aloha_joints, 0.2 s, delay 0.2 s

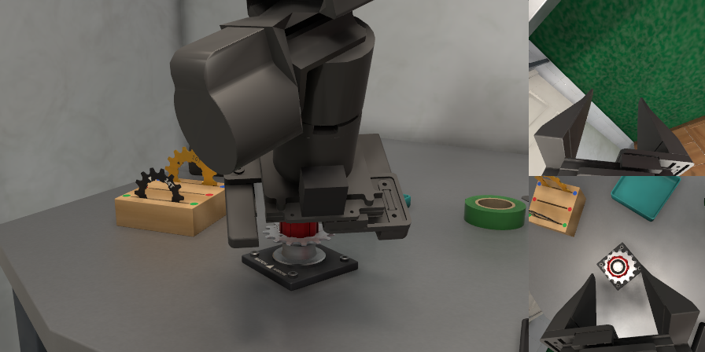R joints 28 36 80 82 115 -54, 404 -237 69, -5 -50 -86, -100 8 1, 75. L joints 1 25 77 78 91 1, 398 294 108, 0 1 -100, 1 100 1, 75. Camera 517 270 232, -16 -95 -26, -99 17 -2
[0.021, 0.431, 1.350, 1.362, 1.582, 0.010, 1.00, 0.483, 0.635, 1.391, 1.424, 2.009, -0.943, 1.00]

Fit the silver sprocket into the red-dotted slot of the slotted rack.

[0.021, 0.431, 1.350, 1.362, 1.582, 0.010, 1.00, 0.487, 0.650, 1.440, 1.357, 1.999, -0.932, 1.00]
